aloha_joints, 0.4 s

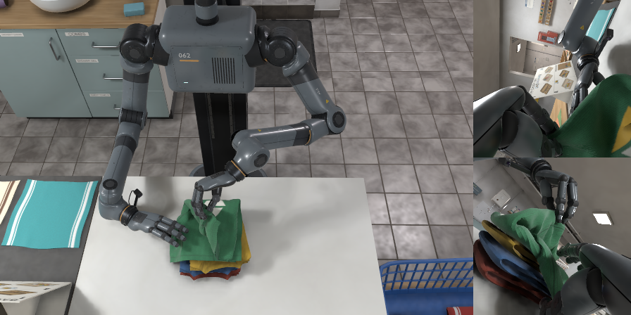R joints 5 13 1 96 92 -64 -75, 558 -93 30, 33 67 -66, 29 60 75, 78, tips 19 37 123, 32 128 111, 6 135 116, -20 129 110. L joints 18 40 -36 129 34 -44 -29, 544 12 168, 67 -19 -72, -9 94 -33, 0, tips 15 -37 124, 24 -51 125, 6 -52 126, -13 -48 121. Torso joints 719. Base. Camera 1189 177 1284, -60 -6 -80, -6 100 -3
[0.315, 0.690, -0.630, 2.248, 0.599, -0.766, -0.509, 0.00, 0.015, -0.037, 0.124, 0.024, -0.051, 0.125, 0.006, -0.052, 0.126, -0.013, -0.048, 0.121, 0.091, 0.225, 0.016, 1.675, 1.613, -1.110, -1.317, 0.81, 0.019, 0.037, 0.123, 0.032, 0.128, 0.111, 0.006, 0.135, 0.116, -0.020, 0.129, 0.110, 0.719, 0.000, 0.000, 0.000]

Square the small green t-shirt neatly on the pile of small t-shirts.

[0.315, 0.690, -0.630, 2.249, 0.599, -0.767, -0.509, 0.00, 0.023, -0.077, 0.103, 0.022, -0.026, 0.112, 0.006, -0.038, 0.118, -0.013, -0.048, 0.121, 0.093, 0.216, -0.013, 1.680, 1.593, -1.070, -1.307, 0.81, 0.019, 0.038, 0.122, 0.031, 0.128, 0.111, 0.006, 0.135, 0.116, -0.020, 0.130, 0.110, 0.718, 0.000, 0.000, 0.000]
